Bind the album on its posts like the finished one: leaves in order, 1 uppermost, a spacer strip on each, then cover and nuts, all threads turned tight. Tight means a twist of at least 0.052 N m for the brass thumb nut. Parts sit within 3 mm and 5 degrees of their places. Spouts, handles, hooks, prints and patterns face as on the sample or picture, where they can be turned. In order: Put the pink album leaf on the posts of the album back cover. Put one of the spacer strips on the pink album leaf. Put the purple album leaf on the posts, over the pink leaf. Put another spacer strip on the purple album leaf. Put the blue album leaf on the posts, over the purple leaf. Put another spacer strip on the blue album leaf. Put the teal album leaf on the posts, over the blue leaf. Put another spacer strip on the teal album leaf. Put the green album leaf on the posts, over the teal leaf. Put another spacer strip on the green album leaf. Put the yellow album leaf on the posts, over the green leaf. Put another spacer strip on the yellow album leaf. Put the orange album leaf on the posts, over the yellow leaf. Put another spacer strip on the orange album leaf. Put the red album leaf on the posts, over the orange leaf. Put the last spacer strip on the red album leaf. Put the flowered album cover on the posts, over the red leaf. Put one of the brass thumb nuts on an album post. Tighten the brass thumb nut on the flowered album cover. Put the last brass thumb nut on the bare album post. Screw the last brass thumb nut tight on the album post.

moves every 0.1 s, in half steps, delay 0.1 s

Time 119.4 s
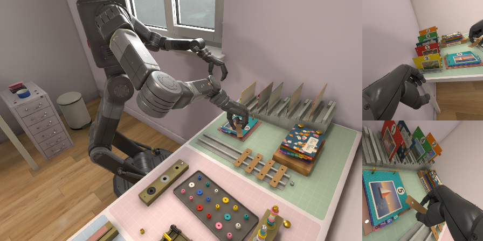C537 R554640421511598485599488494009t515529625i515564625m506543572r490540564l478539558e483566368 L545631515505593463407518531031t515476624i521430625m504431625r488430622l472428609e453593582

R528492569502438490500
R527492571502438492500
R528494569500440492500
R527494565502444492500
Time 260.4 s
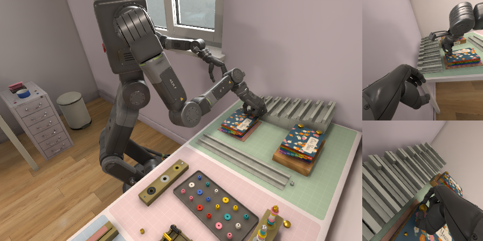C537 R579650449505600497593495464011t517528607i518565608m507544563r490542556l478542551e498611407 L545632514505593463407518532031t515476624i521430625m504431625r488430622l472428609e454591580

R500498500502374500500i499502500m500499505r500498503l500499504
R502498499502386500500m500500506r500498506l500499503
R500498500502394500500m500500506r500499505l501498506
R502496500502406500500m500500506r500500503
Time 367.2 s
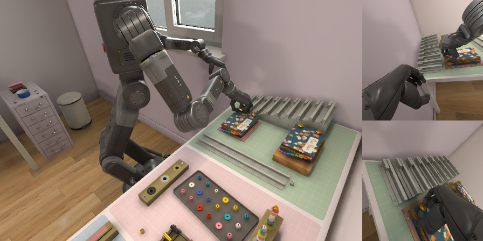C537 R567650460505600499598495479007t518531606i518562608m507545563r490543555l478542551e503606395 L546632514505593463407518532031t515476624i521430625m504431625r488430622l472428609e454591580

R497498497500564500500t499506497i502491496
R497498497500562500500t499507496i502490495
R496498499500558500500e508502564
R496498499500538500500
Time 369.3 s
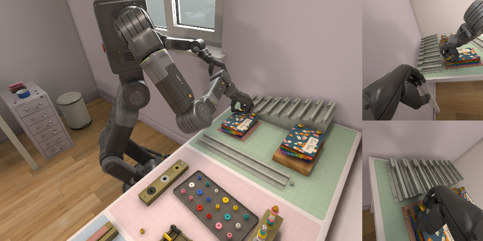C537 R567651460505600499600495508015t518525607i517568608m507544567r490542558l478540553e506602388 L545632514505593463407518532031t515476624i521430625m504431625r488430622l472428609e454591580

R499496504502382500500m499500506l500500502e551408422
R500494500502400500500r500501503l500500502
R500494500504416501500m500500503r500500502
R498496501504426501500r500500502
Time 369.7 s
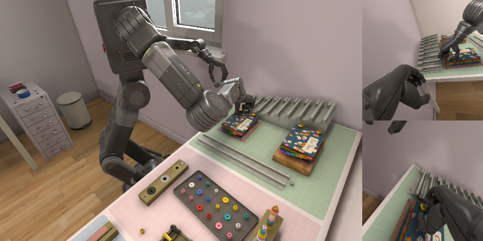C537 R567651460503600502568496573015t518526606i517568608m506544573r490541564l478540557e515586373 L546632514505593463407518532031t515476624i521430625m504431625r488430622l472428609e454591580

R500494500502430500500l501500501
R502494499502434499500r500499501
R502494500502436499500r500499501
R500496502502432500500t500503500i501496499l500499501
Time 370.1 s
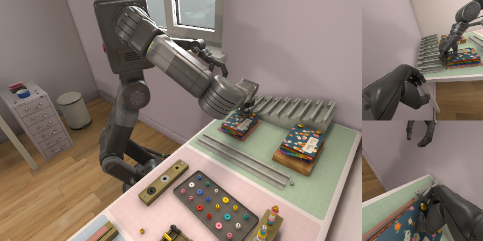C537 R568651460502600504527496596015t517526606i517568608m506544574r490540566l479540558e524575373 L546632514505593463407518532031t515476624i521430625m504431625r488430622l472428609e454591580

R499496504502422500500t500505500i501495499
R499496504502416500500i501495500
R497494503502442500500i499500500
R498496501502474500500i500501500
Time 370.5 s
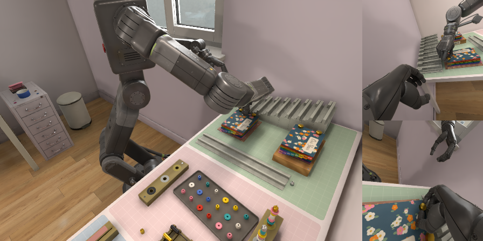C537 R568651461499600505476495597009t518530606i518564608m506544574r490540566l478539559e528576381 L546632514505593463407518532031t515476624i521430625m504431625r488430622l472428609e454591580

R496498499t500497500i500499500
Rt500500499i501496499m500500499r500500499l501500499
Rt500503498i501493498m500500497r500500497l501500497
R498498500499506498500t500506498i501492497
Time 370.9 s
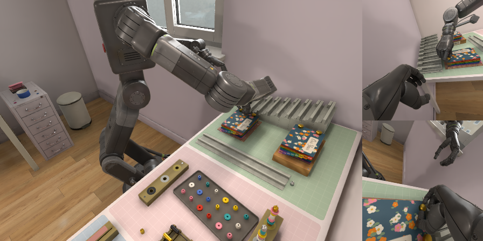C537 R567650461498600506471494595008t518530606i518563608m507544574r490540566l479539559e529577384 L546632514505593463407518532031t515476624i521430625m504431625r488430622l472428609e454591580

R500498498498520500500t501508497i502491496m500500497r500500497l501500497
R499498498500532500500m500500497r500500497l501501498
R499500498500540500500t501509497i501490496m500500497l501501498
R499500498500542500500i501490496m500500497r500500497l500500498
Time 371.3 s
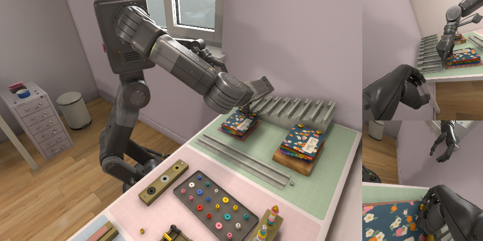C537 R568650461499600505485495599006t518532605i519561607m507544569r490540562l479540555e528576381 L546632514505593463407518532031t515476624i521430625m504431625r488430622l472428609e454591580

R499500498500542500500m500500497l500500498
R499500498500542500500m500500497r500501497l500500498
R499502498500544500500e494484476
R499502498500544500500m500500497r500501498l500501499
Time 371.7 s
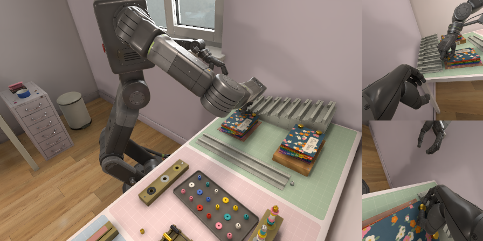C537 R568650461500600505515495599005t517532606i519561608m507544566r490540558l479540553e525575376 L546632514505593463407518532031t515476624i521430625m504431625r488430622l472428609e454591580

R499502498500544500500
R499502498500538500500
R499502498500528500500m500501499r500501499l500501499
R499502498500520500500
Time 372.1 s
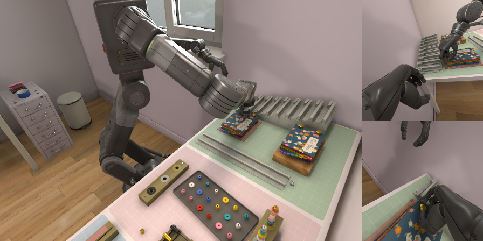C537 R567650461502600505541495591005t515532606i519562608m507544563r490541557l479541552e524574373 L545632514505593463407518532031t515476624i521430625m504431625r488430622l472428609e454591580

R499502498498516500500
R499502498498514500500t504509496i501489494r499501499
R500502498498514500500
R499502498500516500500
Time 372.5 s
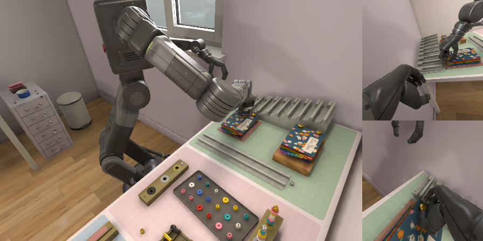C537 R567650460503600505550495586006t514532606i518562608m507545563r490542556l478542551e522576372 L546632514505593463407518532031t515476624i521430625m504431625r488430622l472428609e454591580

R499502498500516500500
R498502500500514500500
R498502500500514500500t506509496r500501500
R498502500500516500500
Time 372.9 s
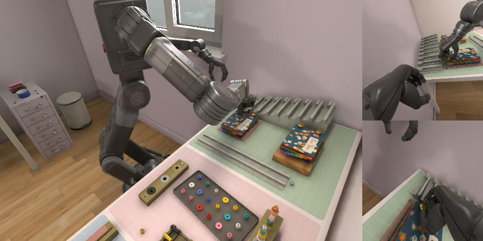C537 R568650460503600505558495581006t514532606i518562608m507545563r490542556l478542551e520578371 L546632514505593463407518532031t515476624i521430625m504431625r488430622l472428609e454591580

R498502500498516500500
R498502500498520500500
R496502499500530500500
R496502501500540500500
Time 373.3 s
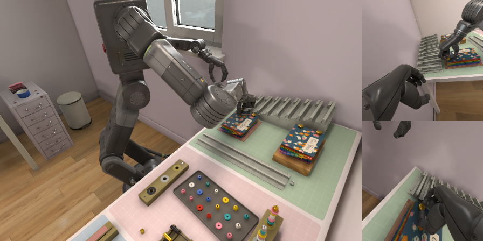C537 R568650460504600504568495573006t516532607i518561607m507545563r490543556l478542551e518581372 L546632514505593463407518532031t515476624i521430625m504431625r488430622l472428609e454591580

R494502500500542500500t505509495i502491497
R493502502500538500500
R493502502500528500500
R495504503498520501500
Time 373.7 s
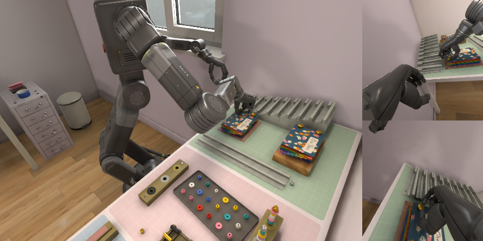C537 R568650460505600503585494553005t516532607i519560607m507545563r490543556l478542551e513588374 L546632514505593463407518532031t515476624i521430625m504431625r488430622l472428609e454591580

R495504503498516501500
R495504503500516502500
R495504505500516500500
R495504505500514500500
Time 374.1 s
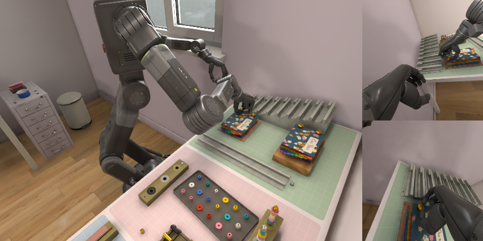C537 R568650459505600503590494543005t515532606i519561607m507545563r490543556l478542551e512591376 L546632514505593463407518532031t515476624i521430625m504431625r488430622l472428609e454591580

R495504505500514500500e499508512
R495504505500514502500
R500498502500496500500t506509495i500491496
hold
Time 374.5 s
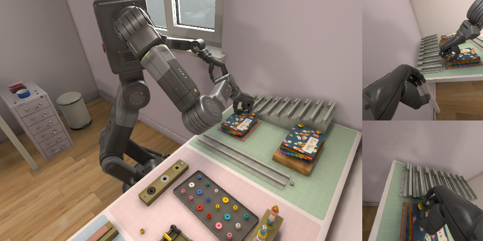C537 R568650459505600502594494535005t515532606i519561607m507545563r490543556l478542551e511592377 L546632514505593463407518532031t515476624i521430625m504431625r488430622l472428609e454591580

hold
hold
hold
R500498502
Rt504509494i501493497
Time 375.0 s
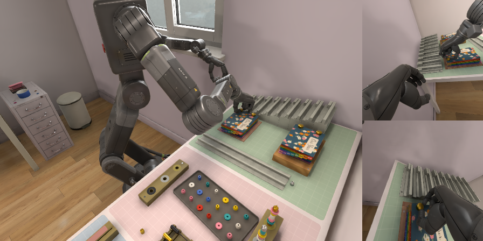C537 R568650459506600503592494539005t517532606i518560607m507545563r490543556l478542551e512591376 L545632514505593463407518532031t515476624i521430625m504431625r488430622l472428609e454591580

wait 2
Rt503508495i501494498
Rt501504498i500497499
Rt500499500i500501500
hold
Rt500498500i500502500
Rt501497500i500503500
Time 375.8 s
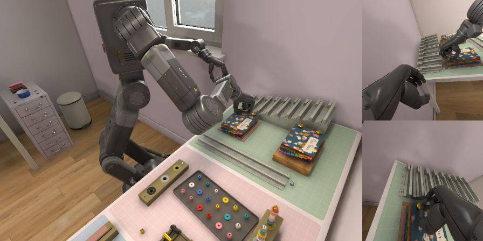C537 R568650459506600503592494539005t518532606i518560607m507545563r490543556l478542551e512591376 L546632514505593463407518532031t515476624i521430625m504431625r488430622l472428609e454591580

R498498501t500495500i499504500
Rt500493500i499506500m500499505r500499502l500499504
Rt499496500m500499506r500498506l500499503
Rt499499500m500500506r500499504l501498506
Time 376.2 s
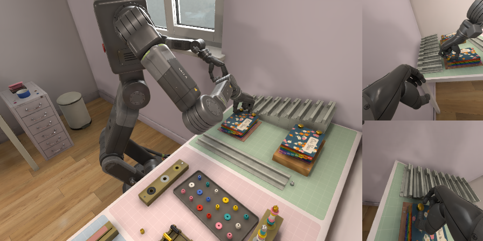C537 R568650459506600503592494539013t518526606i518565607m507544564r490542557l478541552e512591376 L546632514505593463407518532031t515476624i521430625m504431625r488430622l472428609e454591580

Rm500500506l500499503
R498498501500502500500t500501500m500500505r500500502l500500503
R498498501500506500500m500500504l500500502
R499500504500490500500r500500502
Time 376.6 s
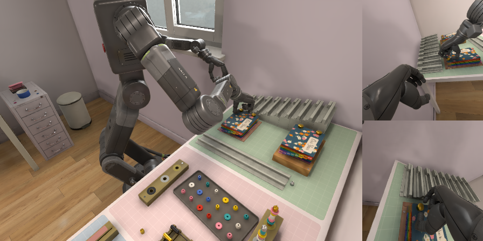C537 R568650459506600503592494539015t517525606i517567607m507544572r490541561l478540557e512591376 L546632514505593463407518532031t515476624i521430625m504431625r488430622l472428609e454591580

R501500504498464500500r500500502l501500501
R500500506498444500500r500500502l501500501
R496502507500440502500r500500502
R497502505500458502500
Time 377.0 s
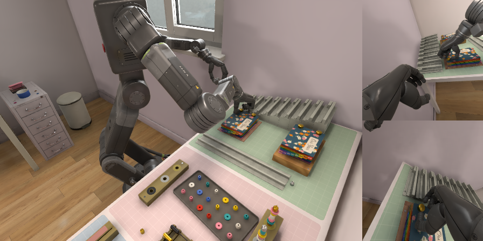C537 R568650460505600503583494556015t517526606i517568607m507544574r490541564l479540559e514587374 L546632514505593463407518532031t515476624i521430625m504431625r488430622l472428609e454591580

R498500501500480500500r500499501
Rr500499501
hold
hold
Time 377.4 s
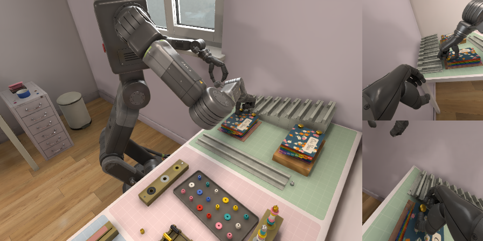C537 R568651461504600503570495571015t517526606i517568607m507544574r490540566l479539559e517583373 L546632514505593463407518532031t515476624i521430625m504431625r488430622l472428609e454591580

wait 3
R498498501
R495498503
hold
hold
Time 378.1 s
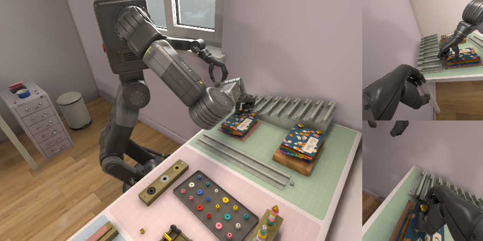C537 R567651461504600503570495571015t517526606i517568607m507544574r490540566l479539559e517583373 L546632514505593463407518532031t515476624i521430625m504431625r488430622l472428609e454591580

hold
R500498498
R501496496t500503500i500498500
Rt500505500i500496501
Ri500496501
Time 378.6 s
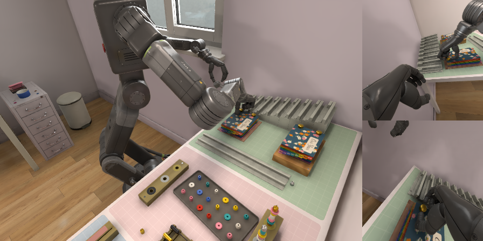C537 R568651461504600503570495571014t517526606i517567607m507544574r490540566l479539559e517583373 L546632514505593463407518532031t515476624i521430625m504431625r488430622l472428609e454591580

Rt500503500i500495500
Rt500497500i501495500
Ri501495500
Rt500501499i500498499
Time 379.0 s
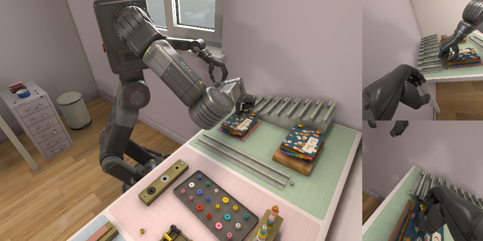C537 R568651461504600503570495571009t517529607i518562608m507544574r490540566l479539559e517583373 L546632514505593463407518532031t515476624i521430625m504431625r488430622l472428609e454591580

Rt501507497i501495496m500500498r500500498l500500498
Rt501511496i502492494m500500497r500500497
Rt501510496i502491495m500500497r500500497l501500497
R498498500t501510496i502489495m500500497r500500497
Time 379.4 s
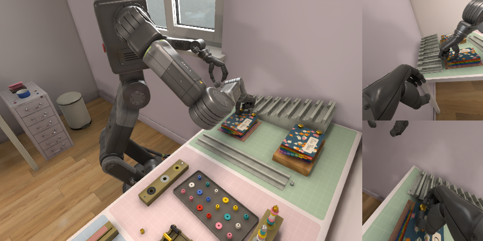C537 R568651461504600503570495571007t518530606i518560607m507544572r490540564l479539558e517583373 L546632514505593463407518532031t515476624i521430625m504431625r488430622l472428609e454591580

Rm500500497r500500497l501501498
R500498500502502500500m500500497r500500497l500500498
R498500501500512500500m500500497r500500497l500500498
R498500501500526500500
